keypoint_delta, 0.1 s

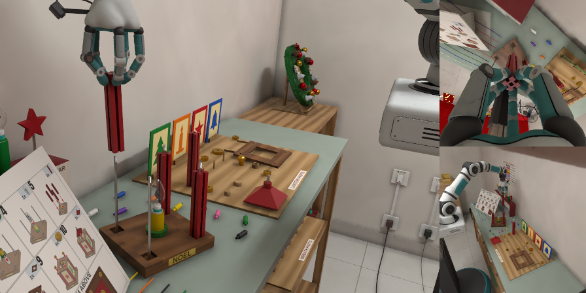R -193 163 805, 0 100 -1, 73 1 69, 18, tips 0 -20 146, 17 -5 144, 9 13 144, -9 13 144, -16 -4 144. Base. Camera 526, 2 34 94, 100 -6 0

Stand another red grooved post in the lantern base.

R500502500510500510488500490t500523485i475503483m502483492r498480490l526502483 B500500500
